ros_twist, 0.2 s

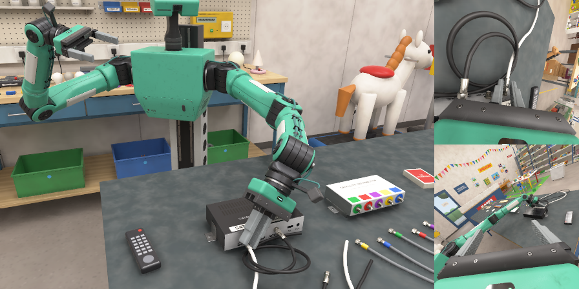R 564 -12 378, 4 98 -19, 95 -10 -31, 110. L 864 485 39, 59 -34 -74, 45 -62 64, 16. Camera 1405 549 492, -89 -23 -40, -25 97 1

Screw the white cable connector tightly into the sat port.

right_twist: {linear: {x: 0.001, y: 0.003, z: 0.000}, angular: {x: 0.00, y: 0.00, z: 0.00}}
right_gripper: {position: 0.110}
left_twist: {linear: {x: 0.003, y: -0.005, z: -0.001}, angular: {x: 0.79, y: 0.39, z: 0.05}}
left_gripper: {position: 0.026}
